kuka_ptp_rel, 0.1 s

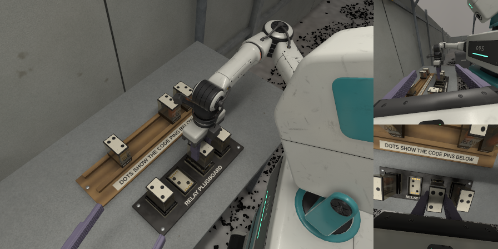R joints 95 60 -91 132 -87 90 93, 336 -220 104, 0 0 -100, -36 -93 0, 44. L joints 30 39 -3 110 128 -82 137, 384 114 322, -9 -99 -7, -99 9 5, 128. Torso joints 371. Base. Camera 236 230 878, 18 -55 -81, -94 -35 2

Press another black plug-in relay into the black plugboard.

R: PTP_REL {A1 -0.68, A2 0.03, A3 -0.36, A4 0.02, A5 -0.89, A6 -0.48, A7 -0.02}
R: GRIP(33.6)
